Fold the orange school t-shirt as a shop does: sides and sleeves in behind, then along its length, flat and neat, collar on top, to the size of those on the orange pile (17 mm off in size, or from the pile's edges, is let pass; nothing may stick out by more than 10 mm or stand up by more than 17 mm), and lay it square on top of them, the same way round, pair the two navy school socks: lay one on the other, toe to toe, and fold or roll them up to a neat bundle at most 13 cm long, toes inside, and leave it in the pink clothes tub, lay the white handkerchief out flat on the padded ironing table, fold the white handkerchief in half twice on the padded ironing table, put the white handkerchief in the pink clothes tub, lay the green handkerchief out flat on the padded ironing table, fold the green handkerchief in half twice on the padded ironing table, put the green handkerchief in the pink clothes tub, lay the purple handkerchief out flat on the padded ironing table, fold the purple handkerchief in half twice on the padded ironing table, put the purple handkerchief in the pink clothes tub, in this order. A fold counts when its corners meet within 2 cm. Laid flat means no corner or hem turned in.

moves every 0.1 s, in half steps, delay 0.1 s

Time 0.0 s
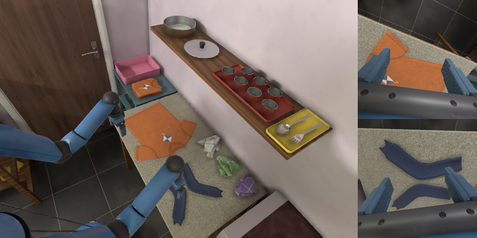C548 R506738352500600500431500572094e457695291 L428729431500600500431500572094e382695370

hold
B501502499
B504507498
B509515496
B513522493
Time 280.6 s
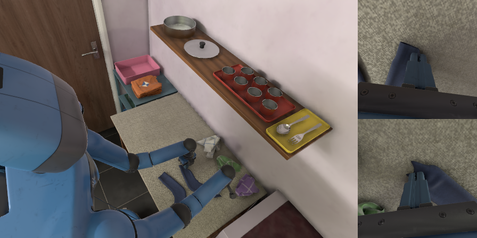C548 R572780368500600500418500443002e512717315 L527781406501600500582499557003e452730380

R488464491503500497500 L493480496
R487466493501500496500 L495482497503500497500
R487468493500500498500 L495482497
R489468493502500499500 L495482497500500498500
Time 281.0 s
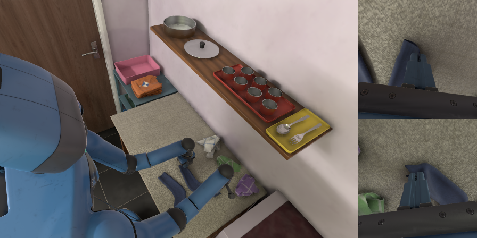C548 R569773366503600502418504443002e508722312 L526777405503600502582496557003e449731379

R487468493503500497500 L495482497503500497500
R488466491 L493482496
R486466490500500498500 L493482496503500497500
R482472489503500497500 L491484494503500497500
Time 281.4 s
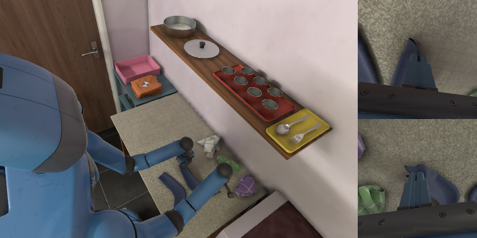C548 R567765364505600504418507443002e506724310 L524773404505600504582494557003e447732378

R477476486503500495500 L489486493503500495500
R475478483504500493500 L489486493504500493500
R475478485504500493500 L489486493504500493500
R475478485503500495500 L489488493503500495500
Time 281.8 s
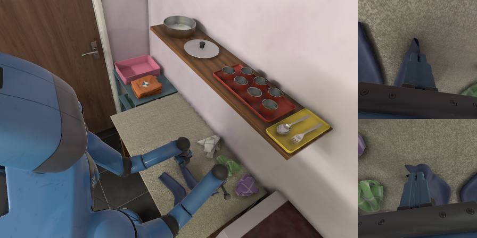C548 R562760361510599507419512443002e501728306 L522770403510599507581488557003e444734376

R475478483503500495500 L489486495503500495500
R477478484503500495500 L489488495505500495500
R477478484505500495500 L489488493505500495500
R475478483505500495500 L489486493504500493500
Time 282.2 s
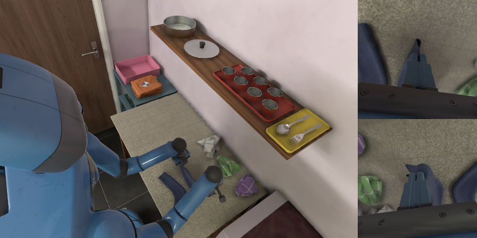C548 R556755357515598510419518444002e496732302 L520767401514599510581483556003e440736374

R475478485503500495500 L487486493504500493500
R475478485503500495500 L489486493503500495500
R479482486504500493500 L489488495503500495500
R487490493
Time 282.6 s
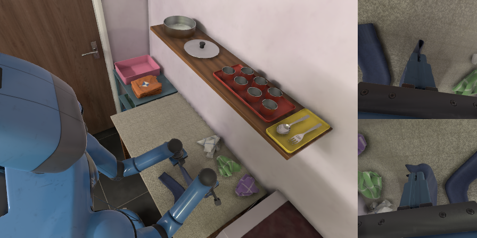C548 R551750354519597513420523444002e492734299 L517764400519597513580477556003e436737373

L498498500
R500500500
hold
hold
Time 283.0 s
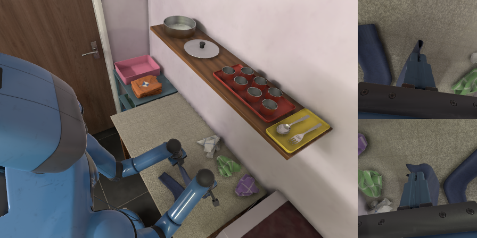C548 R550749353520597514421524444002e490735298 L517764400519597513580476556003e434738372

hold
hold
hold
hold
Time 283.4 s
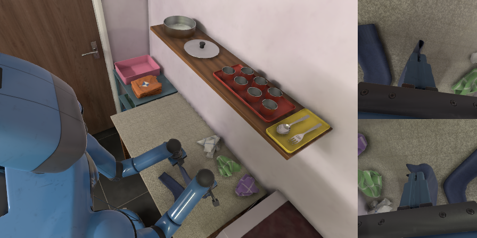C548 R550749353520597514421524444002e490735298 L517764400519597513580476556003e434738372

hold
hold
hold
hold
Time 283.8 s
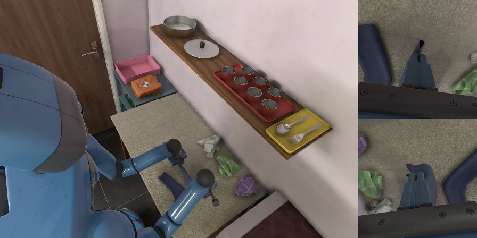C548 R550749353520597514421524444002e490735298 L517764400519597513580476556003e434738372

hold
hold
hold
R498500500502500499500 L499500498502500499500
R495504497503500495500 L495504497505500495500
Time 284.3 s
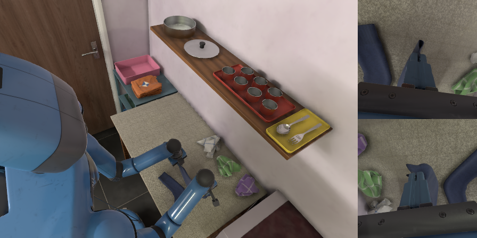C548 R550749353520597514421524444002e490735298 L517764400519597513580476556003e434738372

R491508494506500491500 L489508495506500491500
R489508495507500489500 L485510492507500487500
R485510494507500489500 L485510492507500487500
R482508491506500491500 L485506492506500491500
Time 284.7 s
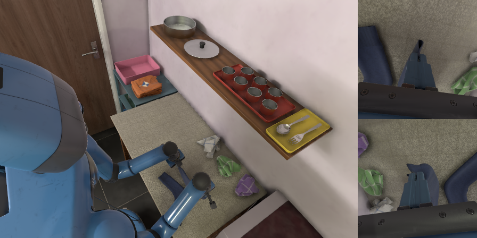C548 R548751352526595518422531446002e486737294 L515766399525595518578469555003e428740370

R479504486506498491500 L485502492506500493500
R475502483506498493500 L485500492506500491500
R473502483506500493500 L484502490506500491500
R475502485506500493500 L482500489504500493500
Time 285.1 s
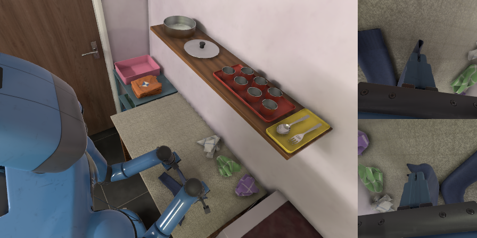C548 R543752349531592522425538447002e478740287 L511766397532592522576461553003e420741368

R475502485504500493500 L484500492504500493500
R475502485504500493500 L484500492506500493500
R475504485506500493500 L484500490506500493500
R475508483506500491500 L484504490506500493500
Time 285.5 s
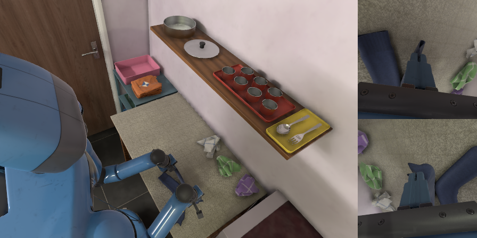C548 R538752346537589526427545448002e471741280 L508767395537589526573455551003e412742366

R475512483506500491500 L486506490506500491500
R475514483506500491500 L486508490504500491500
R477514484507500489500 L486508490504500493500
R477514484507500489500 L485506492506500493500
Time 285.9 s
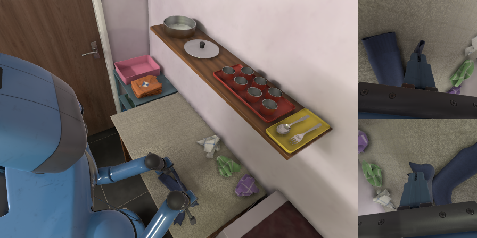C548 R532755342542586530430552451002e463742270 L504768393542586529570449549003e404742364

R477514486506500491500 L486506490506500493500
R477514484506500491500 L484508490504500493500
R477516484506500491500 L486508490504500491500
R479520486506500491500 L488508491506500491500
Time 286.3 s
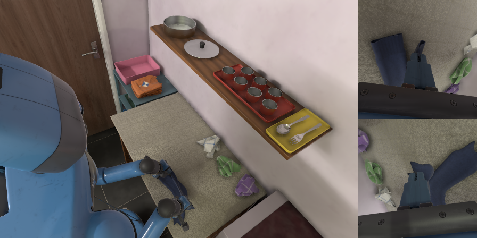C548 R527758339549581534434559453002e455740259 L501770391546582533567443548003e397741364

R481524487509500490500 L487512493506500493500
R481528487509500490500 L487514493504500493500
R481528487507500489500 L488514491504502493500
R483528487507500489500 L488512491506502493500
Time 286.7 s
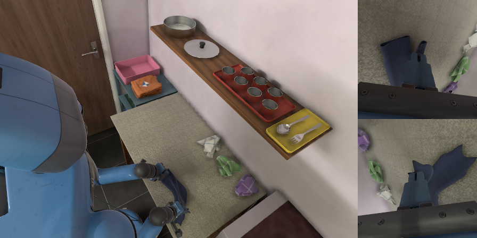C548 R523763336554575538439566457002e449736247 L498772389551578536564438545003e390740364

R483526487506500491500 L490512491506500493500
R489516493503500495500 L493508496503500495500
hold
R500500500
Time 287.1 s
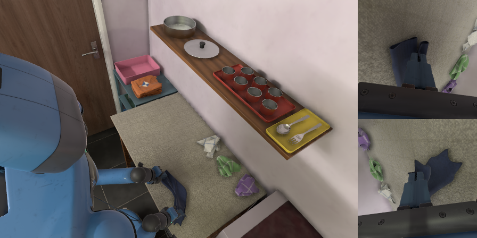C548 R519769334559569541443572460002e447733239 L496775387555574538561433542003e384739365

hold
hold
hold
hold
R500506500503500497500 L497504497500500498500
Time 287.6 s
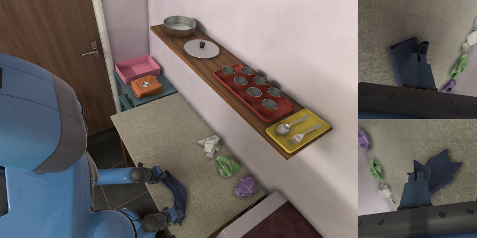C548 R519769333559570541443572460002e447733239 L496775387555574538561433542003e384739365

R498514500506500493500 L493508496503498497500
R497518497506500493500 L491508496503500497500
R495518495504500493500 L491508496503500497500
R495516497504500493500 L491508496503500497500
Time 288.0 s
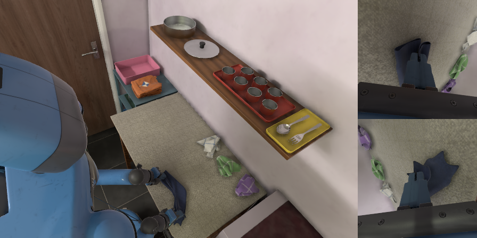C548 R519772333562565544446576463002e447732236 L495776386556573540559431542003e382738366

R496514499506500493500 L491508496503500497500
R499510498
R499504498500500498500
R500500500
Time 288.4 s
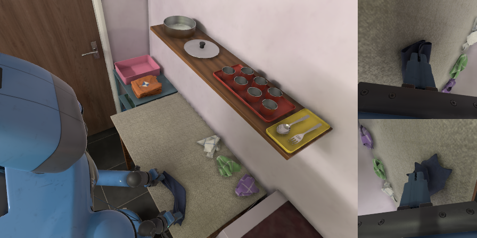C548 R518775333564562545449579465002e448731234 L493778386557571541558429541003e380737367

hold
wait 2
R498498500500500500510 L499498498500500500510
R496496499500500500516 L497498497500500500515
R497496497 L496498499
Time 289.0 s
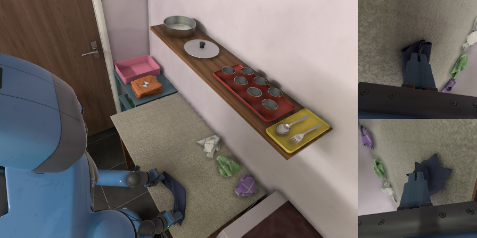C548 R518774333564562545449579465002e448731233 L493777385557571541558430541003e380737367

R497496497500500500517 L496496499500500500516
R493492494 L493490494
R488488491 L490484491
R486486490 L486484490
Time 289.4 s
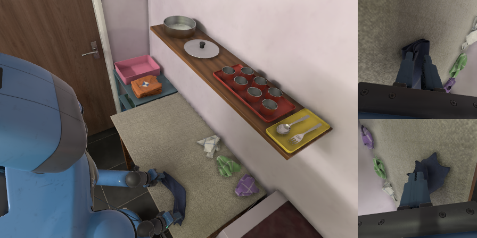C548 R516773331564562545449579464011e448729231 L491775384557571541558430541019e378736368

R484484490500500500509 L486484490
R484484490 L487482493
R488484491500500502500 L487482493500500500504
R498478493493500511500 L491474496494500509500
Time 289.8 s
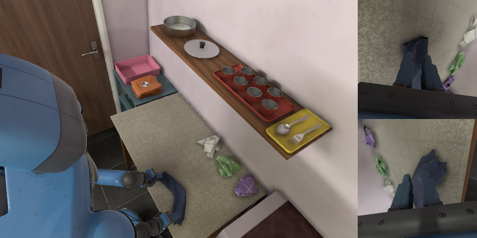C548 R513769329564562545449578464020e450727227 L488772382557571541558430541019e376735370

R505470495484500521505 L496464501487500519506
R507464498481500524500 L497458503484500523500
R506464500481500526500 L498458501484500523509
R506464500481500526500 L498458501483500525500
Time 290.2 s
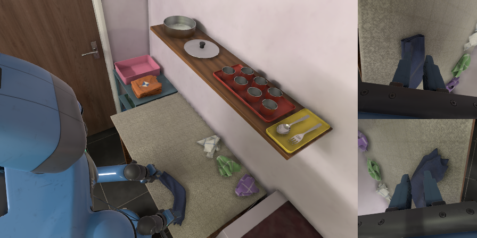C548 R514763328554575537438566457025e447731234 L487764382547582533567442547028e381738367

R506462500483500527505 L495458503483500525500
R507462498483500527500 L496458501484498523500
R507466498481500524500 L496460501484498523500
R505478497488500515500 L498474501490500514500
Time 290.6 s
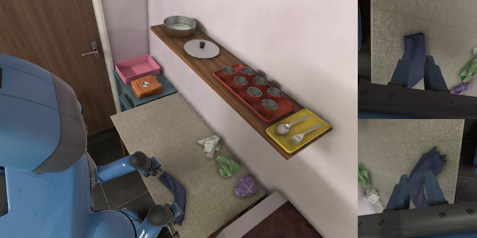C548 R515754328537589527427546449030e451738252 L486755382532592522575461553028e396741364

L500492502497500505503
hold
hold
L500498500
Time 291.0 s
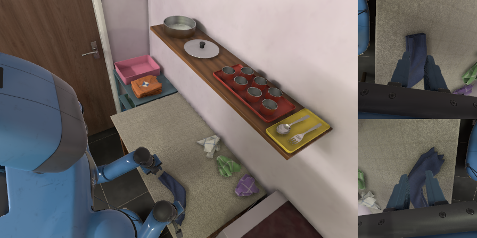C548 R515753327533591524426541447030e455740259 L486753383528594519577466554028e403742365

hold
L502500500
hold
hold
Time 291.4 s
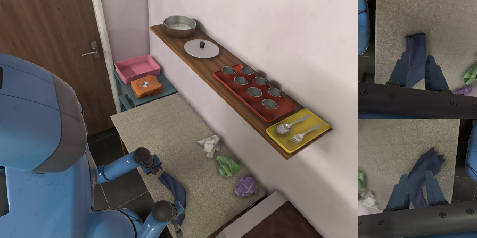C548 R516753328533591524425541447030e455740259 L486753383528594519577466554031e403742365

hold
R498510500495486503503 L498500516497494497500
R498520500490472506505 L497502534495486495503
R498524500488468507500 L496502540493484494500
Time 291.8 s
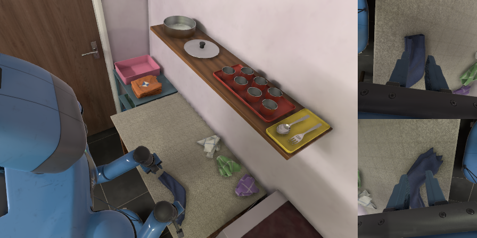C548 R515754327530592524429538441030e455740259 L486753385528594519574466557031e403742364

R498524500486468507507 L496502538493484494500
R499522498488466507500 L496502538493484494500
R499522496488466507500 L496502538493484494500
R499524496488468505500 L499502537493484494500
